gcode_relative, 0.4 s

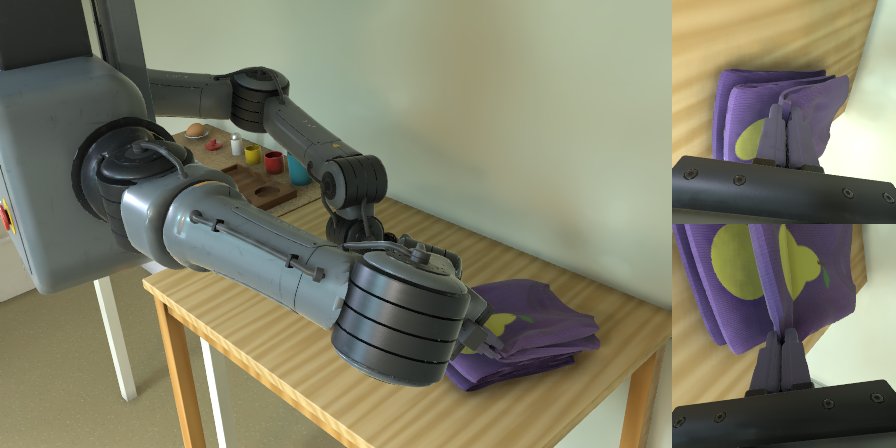R 468 -334 86, 68 -1 -73, 73 -9 68, 6. L 488 -192 86, 66 -14 -74, 73 -10 67, 7. Base. Camera -162 -980 777, 45 76 -47, 85 -53 -5

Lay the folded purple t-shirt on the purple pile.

T1 G91 G1 X-4.0 Y-0.1 Z-4.6 A0.0 B0.3 C0.2 S4.9
T2 G91 G1 X-3.7 Y0.8 Z-4.7 A-0.1 B0.2 C-0.1 S5.4
